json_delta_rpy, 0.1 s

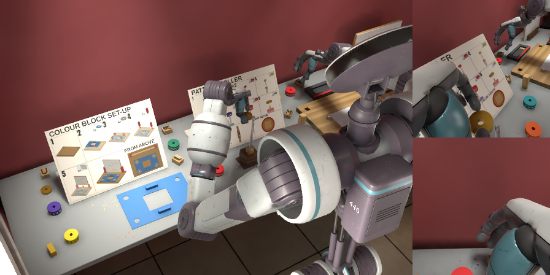R 889 -465 117, 12 41 -90, 97 -26 1, 68, tips 22 14 153, 34 102 154, 9 102 155. L 585 -7 251, -20 -36 -91, -87 49 0, 20, tips 24 -30 134, 26 -84 136, 9 -56 79. Base. Camera -611 717 1467, 65 -30 -70, -40 -92 2

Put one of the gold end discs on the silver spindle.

{"left": {"position": {"x": -1.5, "y": -1.7, "z": -0.5}, "grip": 0.04}}
